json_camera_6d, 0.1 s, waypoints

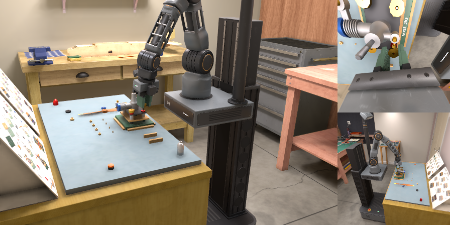R -103 -39 1363, -13 88 46, 76 -21 62, 23. Base. Camera 550, 2 -94 -34
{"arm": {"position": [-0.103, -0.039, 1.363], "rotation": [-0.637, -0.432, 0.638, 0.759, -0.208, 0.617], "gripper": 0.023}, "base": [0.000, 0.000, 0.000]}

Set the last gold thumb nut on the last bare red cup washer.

{"arm": {"position": [-0.106, -0.031, 1.369], "rotation": [-0.637, -0.434, 0.638, 0.759, -0.207, 0.617], "gripper": 0.000}, "base": [0.000, 0.000, 0.000]}
